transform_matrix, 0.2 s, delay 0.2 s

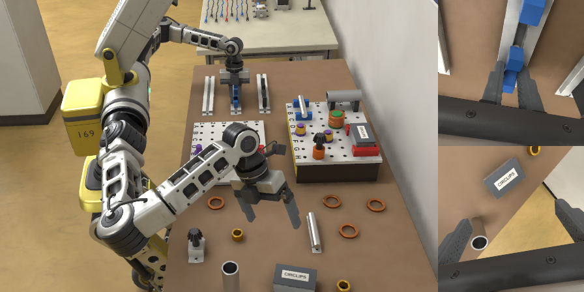R 378 -456 225, 28 -20 -94, 72 -61 34, 110. L 400 351 32, -3 -20 -98, 99 -14 0, 18. Base. Camera 230 -1144 976, 5 79 -61, 99 -11 -6
right matrix: 0.640 0.716 0.279 0.378 0.768 -0.607 -0.202 -0.456 0.025 0.344 -0.939 0.225; gripper: 0.110
left matrix: 0.135 0.990 -0.029 0.400 0.969 -0.138 -0.203 0.351 -0.205 0.000 -0.979 0.032; gripper: 0.018
base: 0.000 0.000 0.000

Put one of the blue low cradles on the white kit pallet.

right matrix: 0.640 0.716 0.279 0.378 0.768 -0.607 -0.203 -0.456 0.024 0.344 -0.939 0.225
left matrix: 0.135 0.990 -0.026 0.400 0.969 -0.138 -0.203 0.350 -0.205 0.002 -0.979 0.039; gripper: 0.000
